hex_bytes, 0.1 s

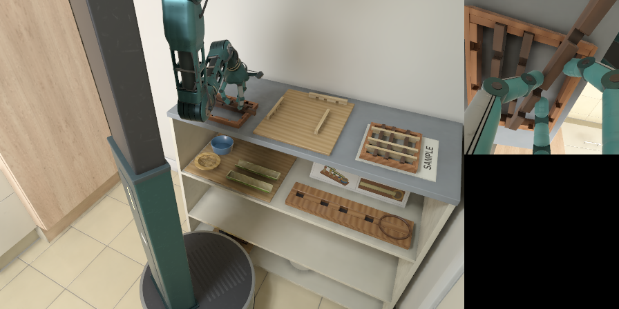R 3 681 1148, 1 100 -1, -67 0 -74, 35, tips 0 -6 152, 30 18 153, -31 18 153. Base. Camera 756, -1 64 77, 100 2 0

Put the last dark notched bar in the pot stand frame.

706867838802807705DE1800800800800800800800800800800800800
